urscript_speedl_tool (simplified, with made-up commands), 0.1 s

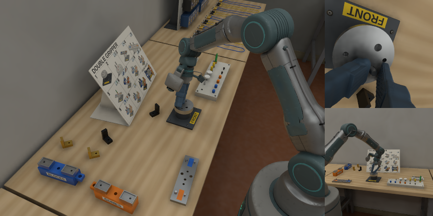R 93 752 859, -14 93 -33, -37 -36 -86, 14. Base. Camera 1695, 2 67 74, 100 -3 0

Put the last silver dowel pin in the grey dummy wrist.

speedl(in_tool([-0.005, 0.020, -0.062, 0.00, 0.00, 0.00]), a=5)
rq_move(214)
set_base([0.000, 0.000, 0.00])
